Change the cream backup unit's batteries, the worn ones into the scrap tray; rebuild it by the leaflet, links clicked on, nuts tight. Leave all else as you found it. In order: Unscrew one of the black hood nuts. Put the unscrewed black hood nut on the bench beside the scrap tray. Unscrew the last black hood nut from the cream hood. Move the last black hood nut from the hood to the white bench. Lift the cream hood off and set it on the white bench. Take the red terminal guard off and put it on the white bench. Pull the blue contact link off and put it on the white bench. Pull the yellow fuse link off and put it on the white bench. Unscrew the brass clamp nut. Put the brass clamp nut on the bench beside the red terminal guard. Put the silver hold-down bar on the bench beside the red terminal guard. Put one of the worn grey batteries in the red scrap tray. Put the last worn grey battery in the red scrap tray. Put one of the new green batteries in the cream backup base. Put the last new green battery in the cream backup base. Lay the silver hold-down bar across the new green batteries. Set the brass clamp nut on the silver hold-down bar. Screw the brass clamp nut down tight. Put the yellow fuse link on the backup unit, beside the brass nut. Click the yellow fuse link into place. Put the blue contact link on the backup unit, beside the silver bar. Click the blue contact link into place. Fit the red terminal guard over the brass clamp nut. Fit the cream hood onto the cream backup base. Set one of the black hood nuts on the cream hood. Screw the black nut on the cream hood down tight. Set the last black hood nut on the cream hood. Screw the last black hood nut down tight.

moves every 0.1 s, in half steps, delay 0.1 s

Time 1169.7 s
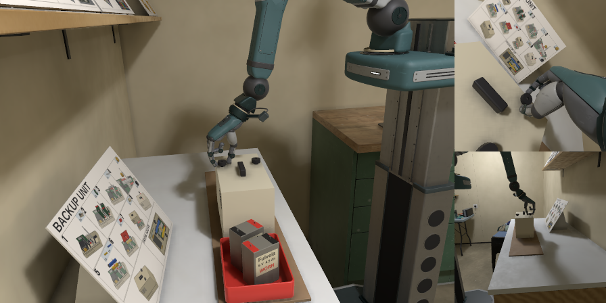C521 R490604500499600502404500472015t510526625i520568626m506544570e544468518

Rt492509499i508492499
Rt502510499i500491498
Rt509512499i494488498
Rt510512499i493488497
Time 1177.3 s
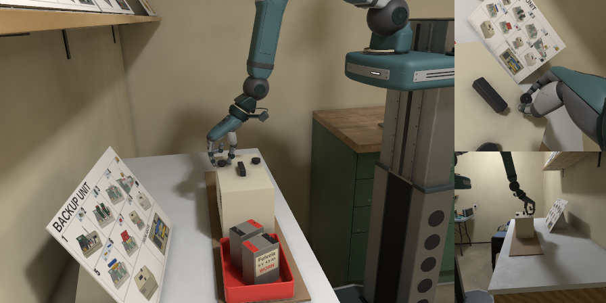C521 R491604500499600502404500472015t516527625i515568626m506544570e544468518

Rt484505500i514495500
Rt487507500i512493500
Rt495509499i504491499
Rt505512499i497489498
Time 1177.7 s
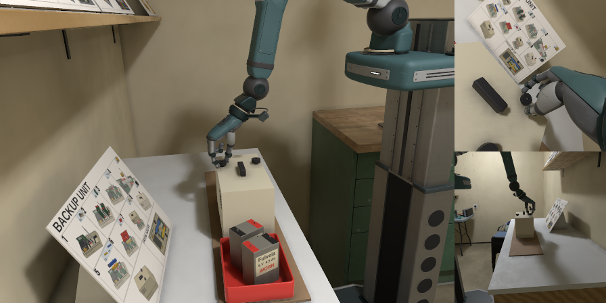C521 R490604500499600502404500472007t500531625i531563626m506544570e544468518

Rt510513499i493487497
Rt511508499i494490497
Rt511507499i494491497
Rt511508498
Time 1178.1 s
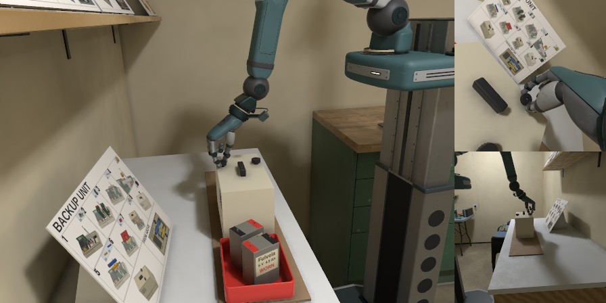C521 R490604500499600502404499472001t503536625i528559626m506544570e544468518

Rt511509498i494491496
Rt512510497i494491496
Ri494490496
Rt512511496i494489496
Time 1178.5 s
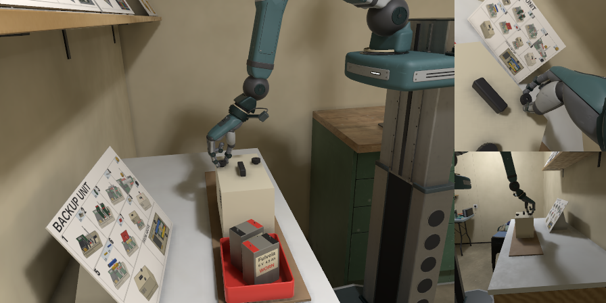C521 R490604500499600502404499472006t508532625i523563626m506544570e544468518

Ri495488496
Rt509513495
Rt504500500i497501500
Rt502497500i498503500
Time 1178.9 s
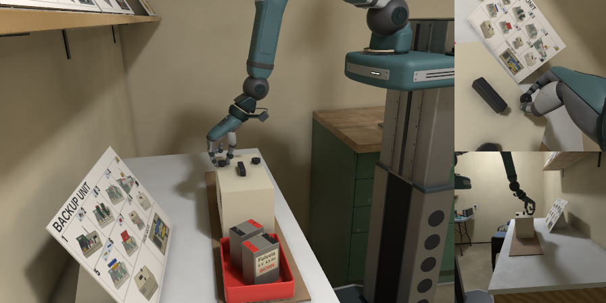C521 R490604500499600502404500472009t515530624i516564626m506544570e544468518

Rt502495500i499505500
Rt498497499i502503499
Rt491499500i508501500
Rt485504500i513496500
